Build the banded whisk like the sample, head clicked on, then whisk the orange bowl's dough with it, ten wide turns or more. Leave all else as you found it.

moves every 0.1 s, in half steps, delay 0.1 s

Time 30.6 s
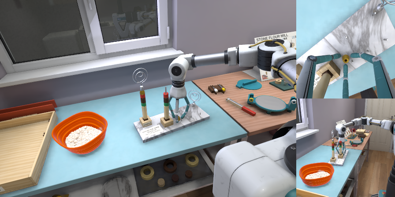C531 R523647433500600500573500431035t500476699i521512700m479512700e606557405

Rt500502501i497498500m503499500
Rt500507501i492495500m507496500
R499498498t500501500i497498499m502499499
Rt500507498i490495497m509495498
Rt500512496i485492495m515491495
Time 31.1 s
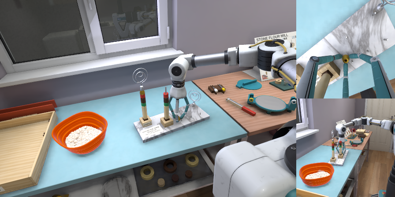C531 R523647433500600500573500431024t500481699i515509699m484509699e606557405

Rt500516496i482490494m518489494
R499490498
R499456498t500513496
R499412498i484490494m517490494
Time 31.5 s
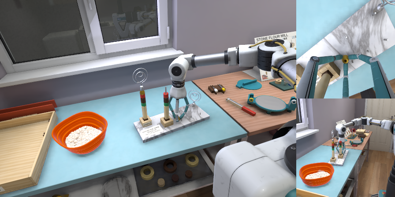C531 R523646433500600499573500431019t500484699i513508699m486508699e606556405

R498366496e507438492
R497336495e502420487
R490322494e492418486
R481318490e478416485
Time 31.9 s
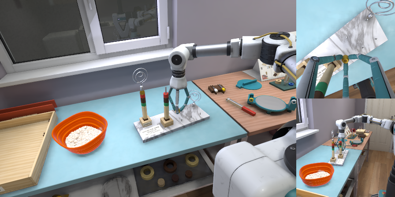C531 R523627433499600500573500431019t500484699i513508699m487508699e607545403

R465320483e464422485
R450326475
R436338471
R430358468
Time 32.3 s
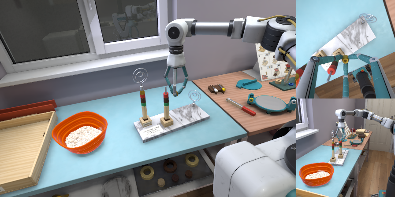C531 R518600431499600500573500431019t500484699i513508699m487508699e600533401

R436406471
R452456476
R473490488
hold
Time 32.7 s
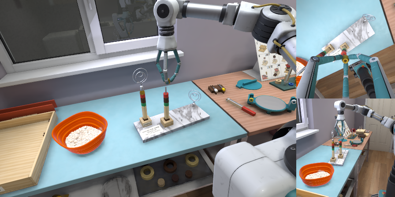C531 R509586427500600500572500431019t500484699i513508699m487508699e592528399

R495500496
hold
hold
hold
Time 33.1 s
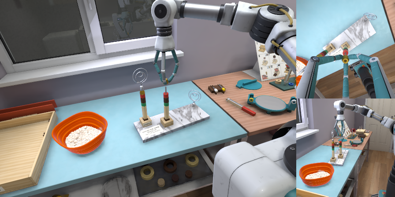C531 R508586427500600500573500431019t500484699i513508699m487508699e592528399

R499510498
R499520498
R499530498
R499536498
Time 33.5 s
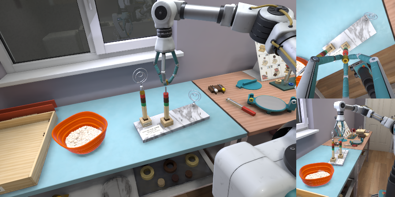C531 R508589427500600499573500431019t500484699i513508699m487508699e592529399

R498548496t500512496i483491493
R498556496
R498552496
R498538496
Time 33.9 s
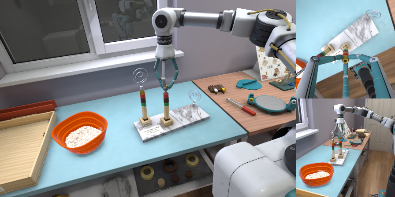C531 R508597427500600499573500431019t500484699i513508699m487508699e593533401

R498520496
hold
hold
hold
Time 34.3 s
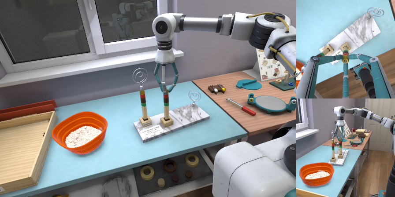C531 R508600427500600500573500431019t500484699i513508699m487508699e593534401

R499498498
hold
Rt500509497i487493495m513492495
Rt500503499i496498498m504497498
R498488496t500499500i501500500m499500500
R498454496t500499500i501501500m499501500
R499414498502504499500t500498500i501501500m499501500
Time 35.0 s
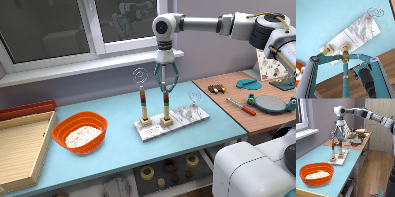C531 R508598427500600499572500431022t500482699i515509699m485509699e593533401

R509390504502522499500t500498500i502501500m498501500e491446480
R521392513500544500500t500495500i505503500m495503500
R545438532500568500500t500492500i508504500m492504500
R570492553500584500500t500493500
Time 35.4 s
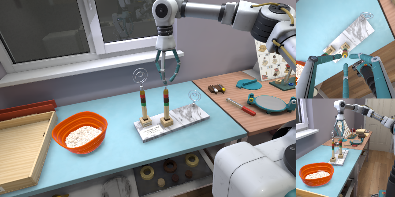C531 R511583429500600500559500419034t500476699i520512699m480512699e593526398

R591536569500594500500i505502500m496502500
R601558575500598500500m498501500
R604568577500598500500
R604570577500600500500t500499500
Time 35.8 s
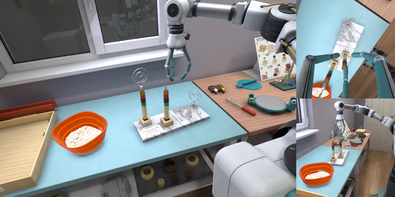C531 R525590441499600500511500401043t500472699i524514699m476514699e604529399

R604574577502600499500
R604578577501600497500
R601582575502596499500
R592582568500588500500e536538507
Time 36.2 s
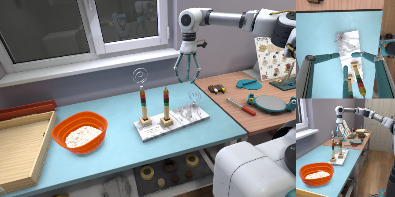C531 R541602454500600500459500409044t500471699i524514699m476514699e613535400

R569582551500572500500
R544574530500554500500
R521552513502532499500
R506528503502516499500
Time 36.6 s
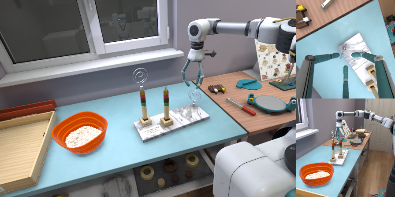C531 R550615461499600500431499428044t500471699i524514699m476514699e617540400

hold
hold
hold
R499498498
R499502498
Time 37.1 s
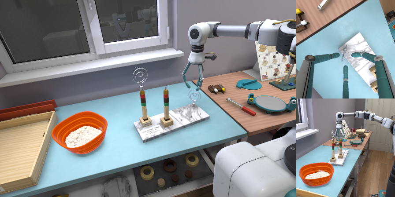C531 R550616461500600500429500430044t500471699i524514699m476514699e617540400

R497524499
R496550497
R495574498
R495588498
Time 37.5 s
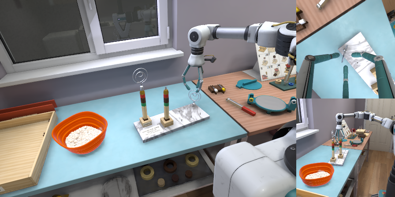C531 R550624461500600500429500430044t500471699i524514699m476514699e617543401

R495592498
R496594497
R499588498
R500580500
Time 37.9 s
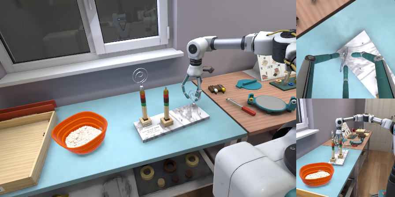C531 R550637461500600500429500430044t500471699i524514699m476514699e616550403

R504564503
R506548503
R506528503
hold
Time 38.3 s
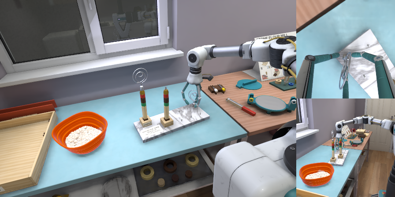C531 R551646462500600500429500430044t500471699i524514699m476514699e616555403

hold
R499498498
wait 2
Rt500505500i496498500m504497500
Rt500510500i491495500m509494500
Rt500511500i491495500m510494500
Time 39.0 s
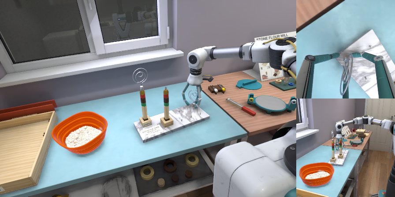C531 R551647463500600500429500430034t500477699i521512699m479512699e616555403

Rt500511500i491495500m510494500
Rt500502500i499500500m501500500
Rt500504499i494497499m506497498
Rt500510497i487493496m513493495
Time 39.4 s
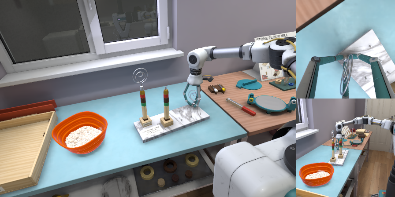C531 R551647463500600500429500430019t500485699i514508699m487508699e616555403

Rt500515495i481489493m520489492
Ri484489493m515491494
Rt500508497i490492496m507495497
R498474496
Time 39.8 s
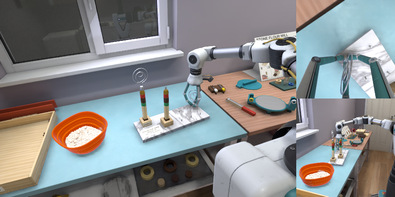C531 R551647463500600500429500430010t500487698i511507698m493505697e616555403

R498434496500496500500
R486390487500492500500e499452494
R466362471500484500500e491434491
R439352451500480500500
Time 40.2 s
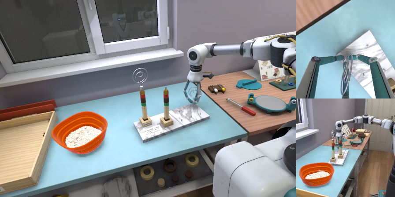C531 R550637462500600500431500428010t500487698i511507698m492505697e616549402

R417356432500476500500i491491496
R400366418499474498500
R392376411499472498500
R387382407499472498500
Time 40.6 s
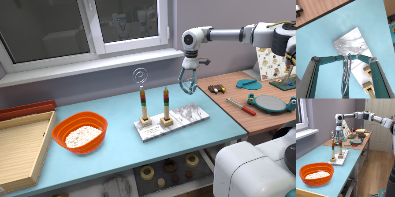C531 R536613450500600500442500419010t500487698i511506698m493505697e611538401

R384386406500472500500
R387390407500472500500i490493496m506494498
R391394410500472500500
R403406419500474500500
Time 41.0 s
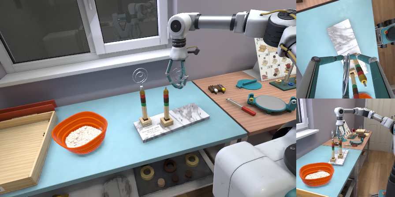C531 R520598438500600500453500412010t500487698i511506698m492505698e600529399

R420424434500478500500e444462485
R446446452500484500500m506493497
R468470472498490501500
hold
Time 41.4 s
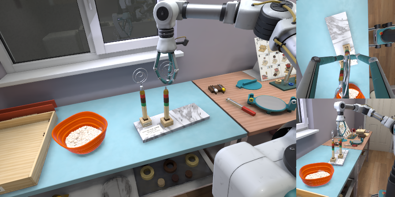C531 R508586427500600501465501406010t500487698i511506698m492505698e592524397

hold
hold
R498508496499500498500t500511497i488491495m509492496
R495518496500500496500t500515495i483488492m514489493
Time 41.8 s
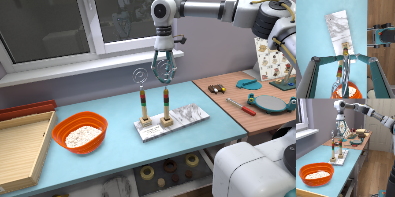C531 R508586427500600500465500406010t500487698i511506698m492505698e591524397

R495526496i482488492m515488493
R496528497
R498528496499500498500t500516494
R499528498i483488492
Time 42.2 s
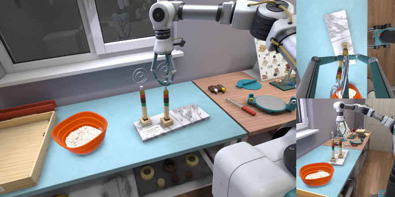C531 R507590426502600499465500406009t500487698i510506698m493504698e590525398

R499528498
R498530496
R498530496t500517494i482487491m515487492
R499530498t500519493i479485490m518485490
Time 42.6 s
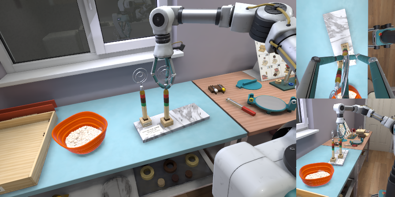C531 R507594426502600499465500406009t500487698i510505698m493504698e590527399

R500528500t500522491i477484488m521484488
R500522500t500523491i475483488m522484488
R500508500
R499500498t500522492i476483488
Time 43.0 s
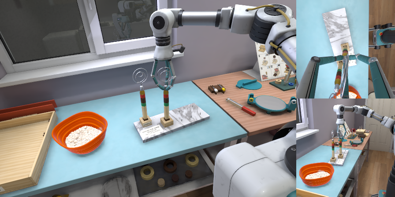C531 R507595426502600499465500406008t500487698i510505697m493504697e590528399

R499498498
hold
hold
Rm521483489
